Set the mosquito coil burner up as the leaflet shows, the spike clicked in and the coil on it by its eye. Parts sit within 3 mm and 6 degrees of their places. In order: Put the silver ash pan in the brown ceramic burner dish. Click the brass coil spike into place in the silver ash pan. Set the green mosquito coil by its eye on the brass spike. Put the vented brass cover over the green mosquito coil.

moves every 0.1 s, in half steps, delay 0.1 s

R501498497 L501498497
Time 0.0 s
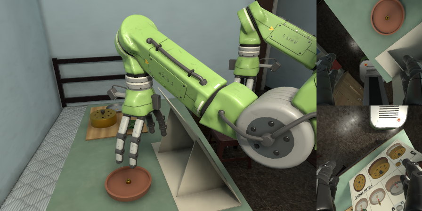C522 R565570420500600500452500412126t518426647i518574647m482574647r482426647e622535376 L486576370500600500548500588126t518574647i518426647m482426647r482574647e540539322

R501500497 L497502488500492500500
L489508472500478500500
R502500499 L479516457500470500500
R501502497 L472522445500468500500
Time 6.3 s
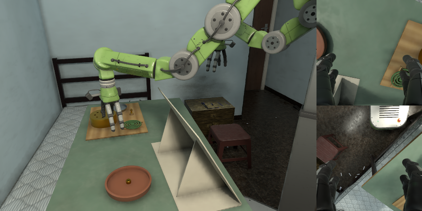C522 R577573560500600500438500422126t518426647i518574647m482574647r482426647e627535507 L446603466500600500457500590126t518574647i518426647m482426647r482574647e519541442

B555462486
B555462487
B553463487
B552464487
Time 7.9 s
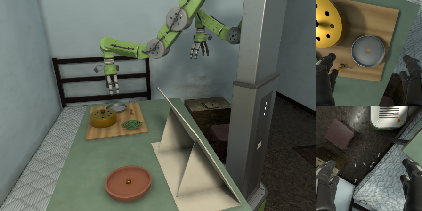C522 R570573645500600500429500430126t518426647i518574647m482574647r482426647e614535585 L428603567500600500468500595126t518574647i518426647m482426647r482574647e499541534

hold
hold
hold
hold
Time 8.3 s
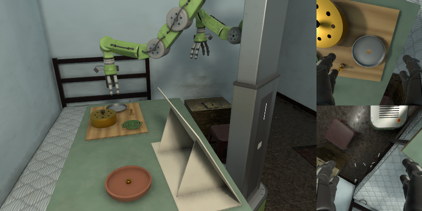C522 R570573644500600500429500430126t518426647i518574647m482574647r482426647e614535585 L428603566500600500468500595126t518574647i518426647m482426647r482574647e498541534

hold
hold
hold
hold
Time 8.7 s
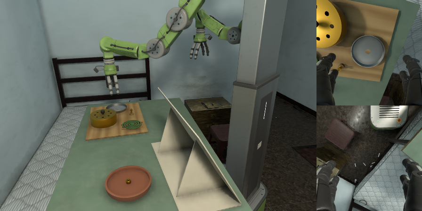C522 R570573644500600500429500430126t518426647i518574647m482574647r482426647e614535585 L428603567500600500468500595126t518574647i518426647m482426647r482574647e498541534

R502502499 L502502499
R502514499e499514503 L502512499e498512501
R502528499e499528503 L503526501e498528501
R502532499e499534503 L502532499e498534501
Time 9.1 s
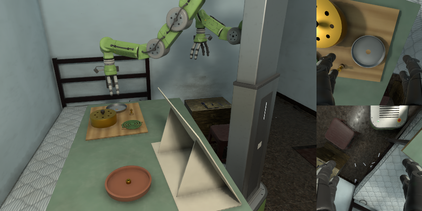C522 R570574644500600500429500430126t518426647i518574647m482574647r482426647e614536585 L428604566500600500468500595126t518574647i518426647m482426647r482574647e498542534

R502524499e499526503 L502524499e498526501
R502510499 Le498512501
hold
hold
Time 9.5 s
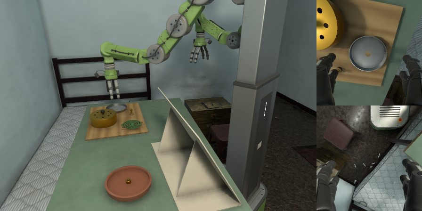C522 R570580644500600500429500430126t518426647i518574647m482574647r482426647e614542585 L428610567501600500468500595126t518574647i518426647m482426647r482574647e498548534

hold
hold
L504506500
L506514500
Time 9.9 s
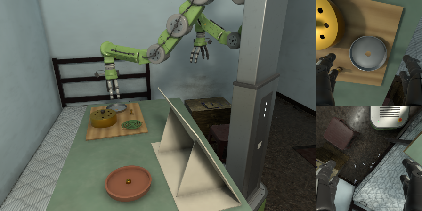C522 R570580644500600500429500430126t518426647i518574647m482574647r482426647e614542585 L428610566500600500468500595126t518574647i518426647m482426647r482574647e498548534

L510522498
L513526499
L513532499
L508536499
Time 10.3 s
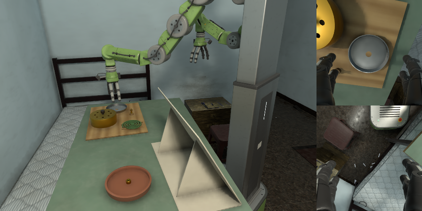C522 R570580644500600500429500430126t518426647i518574647m482574647r482426647e614542585 L430615566501600500468500595126t518574647i518426647m482426647r482574647e500549534

L506538500
L504538499
R502500499 L502536499
L502534499
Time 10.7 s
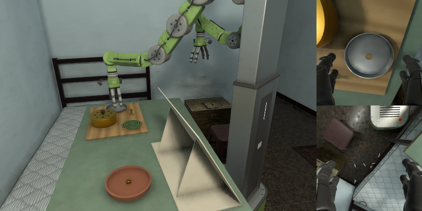C522 R570580644500600500429500430126t518426647i518574647m482574647r482426647e614542585 L431623566501600500468500595126t518574647i518426647m482426647r482574647e500549534

L502530499
L504524499
L502514499
L502508499
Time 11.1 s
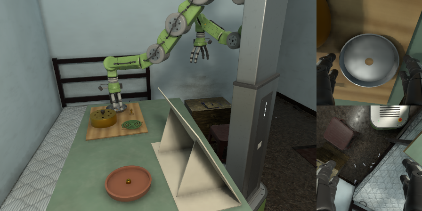C522 R570580644500600500429500430126t518426647i518574647m482574647r482426647e614542585 L431630566501600500468500595126t518574647i518426647m482426647r482574647e498548535

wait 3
Lt500495500i500505500m500505500r500495500
hold
Lt500495500i500505500m500505500r500495500
Lt500497500i500504500m500504500r500496500
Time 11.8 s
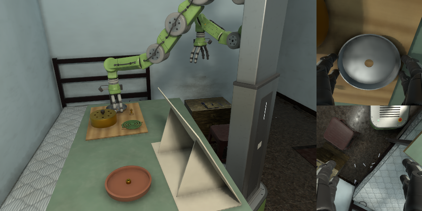C522 R570580644500600500429500430126t518426647i518574647m482574647r482426647e614542585 L431632566500600500468500595123t518569647i518431647m482431647r482569647e498547535

Lt500497500i500505500m500505500r500495500
Lt500497500i500500499r500498500
Lt500501500i500502500m500501500
Lt500497501i500508502m500507502r500492502
Lt500493502i500515503m500513503r500486503
Lt500492502i500514503m500514503r500485503
Lt500492502
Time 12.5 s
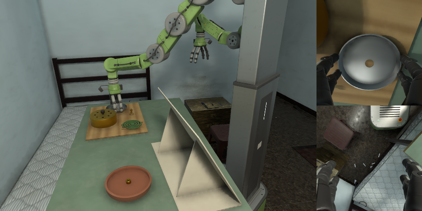C522 R570580644500600500429500430126t518426647i518574647m482574647r482426647e614542585 L431632566500600500468500595117t518567647i518434647m482435647r482567646e498547535

Lm500512503
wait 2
L502490499
L502478499
L502462499
L502448499500498500500
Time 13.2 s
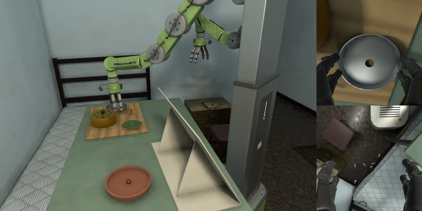C522 R570580644500600500429500430126t518426647i518574647m482574647r482426647e614542585 L431630566500600500468500595117t518567647i518434647m482435647r482567646e499548534

L501432491500490500500
L496424478500482500500
L487432451500476500500
L477446425499474498500
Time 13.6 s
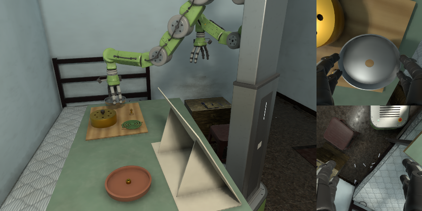C522 R570580644500600500429500430126t518426647i518574647m482574647r482426647e614542585 L431618565500600501463499593117t518567647i518434647m482435647r482567646e501550532

L473466410499474498500
L470482402499474498500
L471494400499476498500
L473498401498476501500
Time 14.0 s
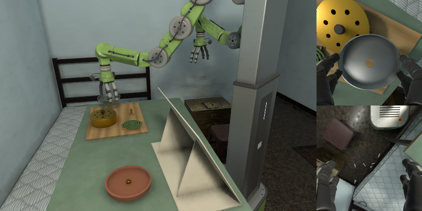C522 R570580644500600500429500430126t518426647i518574647m482574647r482426647e614542585 L425608546500600501444499583117t518567647i518434647m482435647r482567646e499550525

L480498400498474501500
L482496400498474501500
L487498397498474501500
L494500399500474500500
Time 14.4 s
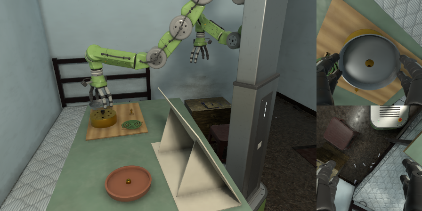C522 R570580644500600500429500430126t518426647i518574647m482574647r482426647e614542585 L419608524500600500429500570117t518567647i518434647m482435647r482567646e496549516

L499498399500476500500
L501498399498476501500
L506498396498474501500
L511498399498474501500
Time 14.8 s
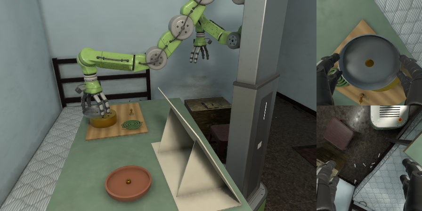C522 R570580644500600500429500430126t518426647i518574647m482574647r482426647e614542585 L418608501500600501417500555117t518567647i518434647m482435647r482567646e495548507

L514496400498476501500m500511502r500484503
L518496400500476500500
L525498400500474500500
L530500402498474501500
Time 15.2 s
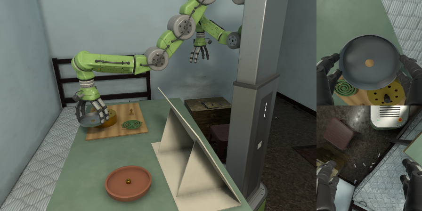C522 R570580644500600500429500430126t518426647i518574647m482574647r482426647e613542586 L420608479500600501408500538117t518567647i518434647m482435647r482567647e495547498

L535498404498476501500
L540498405500476500500
L543498408500474500500
L545498409497474499500
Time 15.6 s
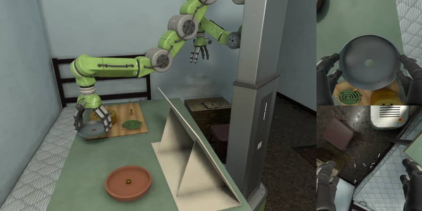C522 R570580644500600500429500430126t518426647i518574647m482574647r482426647e613542586 L428609457500600501402499520116t518567647i518434647m482435647r482567647e498547489

L551498411497474499500
L553496412498474501500
L558498414500476500500
L562498417500476500500
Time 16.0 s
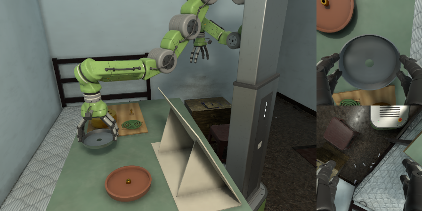C522 R570580644500600500429500430126t518426647i518574647m482574647r482426647e613542586 L438609437499600500400500499116t518567647i518434647m482435647r482567647e502546481

L565498420498474501500
L568498423498474501500
L572502426499476498500
L571506429499476498500
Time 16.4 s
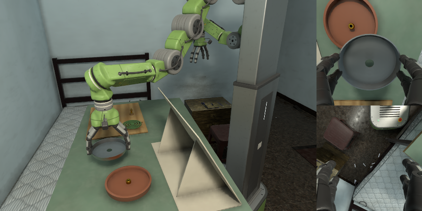C522 R570580644500600500429500430126t518426647i518574647m482574647r482426647e613542586 L452609419499600500402499480116t518567647i518434647m482435647r482567647e508546473

L565520436500474500500
L556536446500474500500
L533546465498476501500
L516552485498478501500
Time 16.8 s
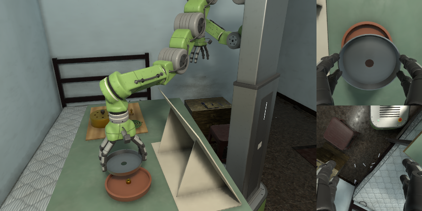C522 R570580644500600500429500430126t518426647i518574647m482574647r482426647e613542586 L466614405499600501408500461116t518567647i518434647m482435647r482567647e512544466

L504544499498486501500
L501528502
L501514504
hold
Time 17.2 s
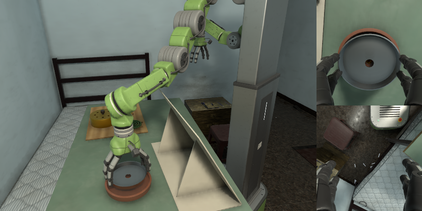C522 R570580644500600500429500430126t518426647i518574647m482574647r482426647e613542586 L468623403499600501413500452116t518567647i518434647m482435647r482567647e512542463

hold
hold
L498504505
L497512510499500498500
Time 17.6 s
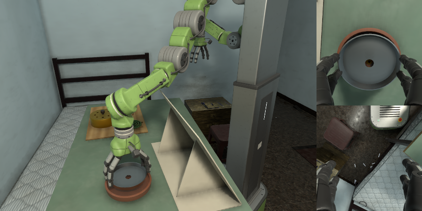C522 R570580644500600500429500430126t518426647i518574647m482574647r482426647e613542586 L468624403499600500412499452116t518567647i518434647m482435647r482567647e512542464

L499516507
L501516504
L503512503
L503506501500500500500
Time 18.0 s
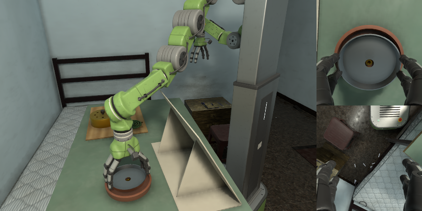C522 R570580644500600500429500430126t518426647i518574647m482574647r482426647e613542586 L467628404500600500412500452116t518567647i518434647m482435647r482567647e511541463

hold
L500498500
hold
hold
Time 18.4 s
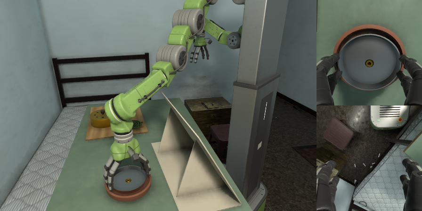C522 R570580644500600500429500430126t518426647i518574647m482574647r482426647e613542586 L467629404500600500412500452116t518567647i518434647m482435647r482567647e510540463

hold
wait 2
L503498503
hold
Li500513503m500510502
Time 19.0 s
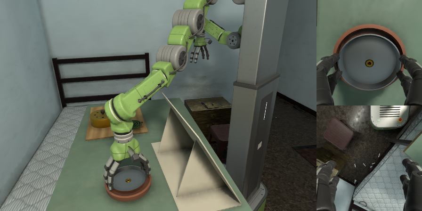C522 R570580644500600500429500430126t518426647i518574647m482574647r482426647e613542586 L467629404500600500412500452116t518567647i518434647m482435647r482567647e510541463

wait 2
Lt500496501i500507502m500505501r500492502
Lt500501500i500500499m500501500r500501500
Li500499500m500499500
Lt500502500i500499500m500499500r500502500
Lt500502500i500498500m500498500r500502500
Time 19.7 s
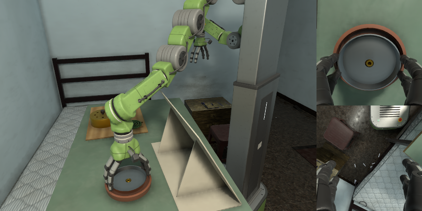C522 R570580644500600500429500430126t518426647i518574647m482574647r482426647e613542586 L467629404500600500412500452119t519568647i518433646m482433647r482568646e511541463

Lt500503500i500498500m500498500r500503500
Lt500505500i500494500m500495500r500505500
Lm500495500
hold
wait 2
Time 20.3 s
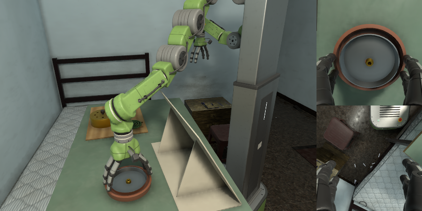C522 R570580644500600500429500430126t518426647i518574647m482574647r482426647e613542586 L467629404500600500412500452126t519574647i518426646m482427647r482574646e510541463

hold
L501488502t500494499i500506500m500506500r500494500
L499476503t500489499i500512500m500511500r500488500
L490464513500502500500t500489500i500512500m500512500r500488500
L478462526500506500500t500490500i500511500m500511500r500489500
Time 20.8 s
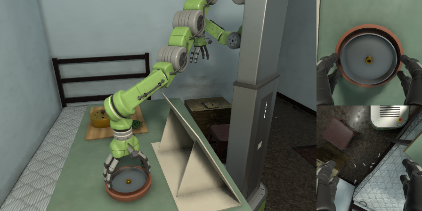C522 R570580644500600500429500430126t518426647i518574647m482574647r482426647e613542586 L467626404500600500412500452116t519566647i518434647m482434647r482566647e511542464

L457468543500512500500t500493500i500512500m500511500r500488500
L439480559502516499500t500494500i500512500m500511500r500488500
L430486569502518499500t500495500i500512500m500511500r500488500
L427490572500520500500t500494500i500512500m500511500r500488500
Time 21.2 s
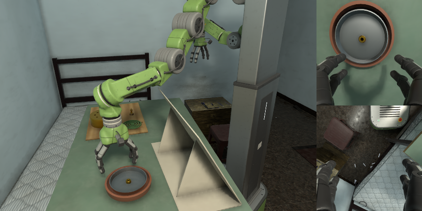C522 R570580644500600500429500430126t518426647i518574647m482574647r482426647e613542586 L456620415500600500408500460093t518557647i518448647m482447647r482552647e509544470

L429494576500520500500t500493500i500512500m500511500r500488500
L431494581501518502500t500492500i500512500m500511500r500488500
L436492583501518502500t500491500i500512500m500512500r500488500
L442492588501518502500t500491500i500512500m500512500r500488500
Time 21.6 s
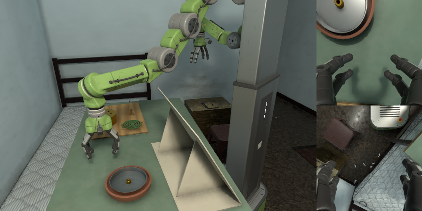C522 R570580644500600500429500430126t518426647i518574647m482574647r482426647e613542586 L440619432500600500403500474070t518548647i518462647m482460647r482538647e502544477

L448494592503520501500t500491500i500512500m500512500r500488500
L456496595502520499500t500490500i500511500m500512500r500489500
L464494598500518500500t500488500i500505500m500506500r500495500
L469492601501518502500t500488500i500504500m500506500r500496500
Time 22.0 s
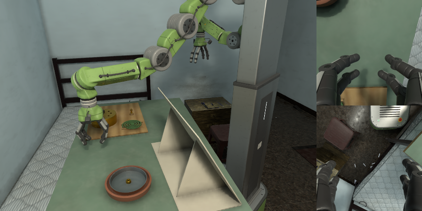C522 R570580644500600500429500430126t518426647i518574647m482574647r482426647e613542586 L430618450501600500401501487049t518538647i518474647m482472647r482526647e497545486

L477492604501518502500t500488500
L485494603500520500500t500495498i500511497m500511497r500489497
L494494604502520499500t500498500i500501500m500501500r500499500
L502494607503518501500t500497499i500503499m500503499r500497499
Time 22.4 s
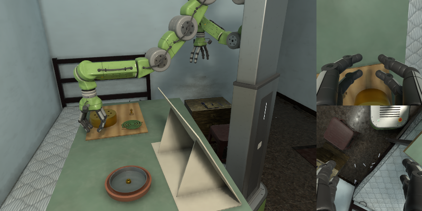C522 R570580644501600500429500430126t518426647i518574647m482574647r482426647e613542586 L424617472500600499400500502030t518524647i518479646m482479647r482522646e497548496

L512494605503518501500t500488497i500511496m500512496r500489496
L520492604502518499500t500499501i500497501m500497501r500503501
L530494602502518499500t500501501m500495501e531526539
L535494600500520500500e536528537
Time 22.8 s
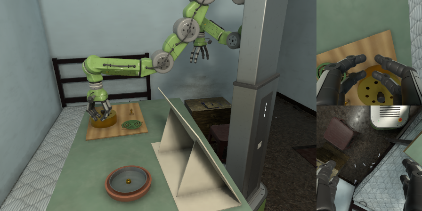C522 R570580644500600500429500430126t518426647i518574647m482574647r482426647e613542586 L426615499500600500402500517019t518519645i518484645m482485645r482516645e502552506

L543494597500520500500i500496501r500504501e539524534
L550492594502518499500e542520529
L559494589502518499500e546520525
L564496584502518499500e549520521
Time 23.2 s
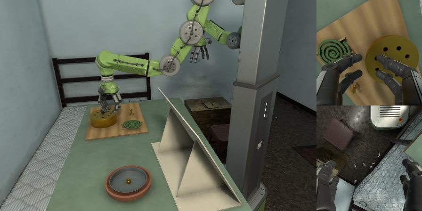C522 R570580644500600500429500430126t518426647i518574647m482574647r482426647e613542586 L434614518500600499405500530028t518522646i518478647m482478646r482522647e511558514

L565496577502518499500e547518516
L562498570502520499500
L554504560502520499500
L544510545501518497500
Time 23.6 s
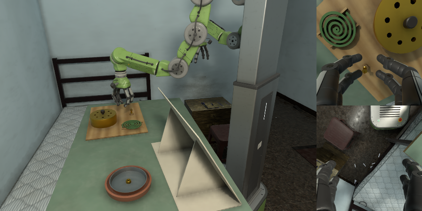C522 R570580644500600500429500430126t518426647i518574647m482574647r482426647e613542586 L449614537499600500411499545028t518522646i518478647m482478646r482522647e522562518

L527518526501512497500
L513522510
L503514501
hold
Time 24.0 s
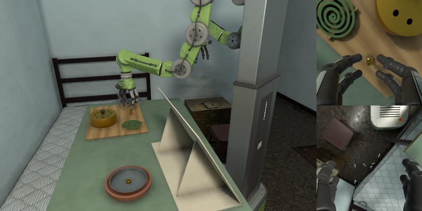C522 R570580644500600500429500430126t518426647i518574647m482574647r482426647e613542586 L454618542501600500414501552028t518522646i518478647m482478646r482522647e526564518

L502500499
hold
hold
L501504497
